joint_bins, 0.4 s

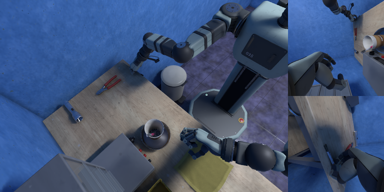R joints 89 0 -74 98 -62 42 -16, 458 -515 0, 1 -38 -92, 99 11 -3, 0, tips 14 30 91, 16 46 91, 6 37 62, -8 34 55. L joints 127 2 -4 58 -63 -8 -70, 674 27 318, 71 -36 -61, 22 93 -29, 21, tips 13 -16 91, 13 -63 92, 6 -37 62, -8 -34 55. Torso joints 766. Camera 810 54 896, -26 -39 -88, -72 69 -9

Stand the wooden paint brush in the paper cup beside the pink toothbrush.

128 128 128 129 128 130 127 0 128 129 127 128 127 127 129 128 125 128 127 125 128 128 128 128 128 128 128 69 128 128 128 128 128 128 128 128 128 128 128 128 128
